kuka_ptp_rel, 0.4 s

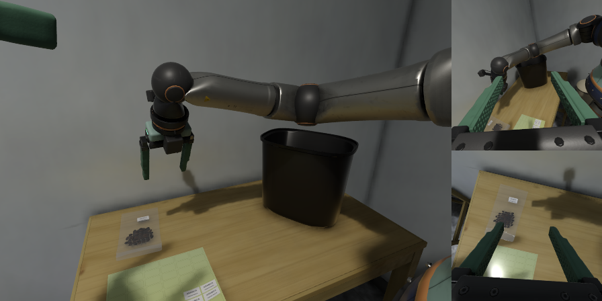R joints 71 37 -65 90 -133 98 79, 574 -266 195, 38 -27 -88, -60 -80 -2, 76. L joints 62 23 -23 86 -59 88 -51, 435 37 456, -26 -95 -17, -95 28 -13, 80. Torso joints 289. Camera 242 136 433, 38 -85 -36, -92 -40 -2

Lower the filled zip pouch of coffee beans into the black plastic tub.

R: PTP_REL {A1 0.72, A2 -19.08, A3 -8.14, A4 -20.53, A5 -7.78, A6 -2.30, A7 12.85}
L: PTP_REL {A1 -0.38, A2 0.06, A3 -0.01, A4 0.16, A5 -0.06, A6 -0.04, A7 -0.24}
SET_torso({t1 2.5})
